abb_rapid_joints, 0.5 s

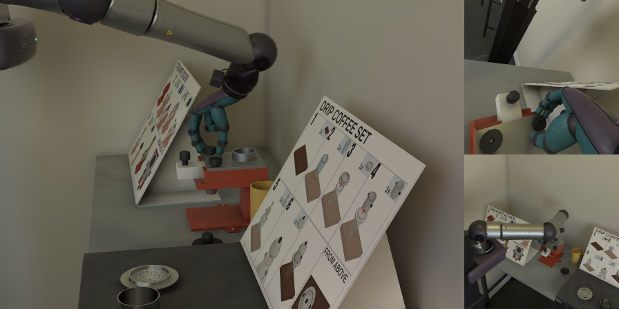R joints 43 95 70 63 -54 90 -127, 532 -65 108, 1 1 -100, -78 63 -1, 30, tips 15 24 124, 23 69 125, 6 70 125, -10 40 66, -21 40 60. Torso joints 856. Base. Camera 475 -1520 509, 7 96 -28, 100 -7 -1
MoveAbsJ [43.0,95.5,70.0,62.6,-54.5,90.0,-127.0], vmax, fine, tool0;
g_MoveTo 30.4;
Set_thumb [14.9,24.1,124.4];
Set_index [23.4,69.0,124.9];
Set_middle [5.8,69.9,124.9];
Set_ring [-9.6,40.2,65.5];
Set_little [-21.4,39.6,59.5];
Set_torso [856.1];
Set_base [0.0,0.0,0.0];

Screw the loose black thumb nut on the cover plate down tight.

MoveAbsJ [37.3,94.5,68.0,59.6,-58.2,97.0,-140.3], vmax, fine, tool0;
g_MoveTo 29.9;
Set_thumb [15.0,24.7,124.4];
Set_index [23.4,68.1,124.9];
Set_middle [5.8,70.0,124.8];
Set_ring [-9.7,40.2,65.1];
Set_little [-21.4,38.6,59.5];
Set_base [0.0,0.1,0.0];
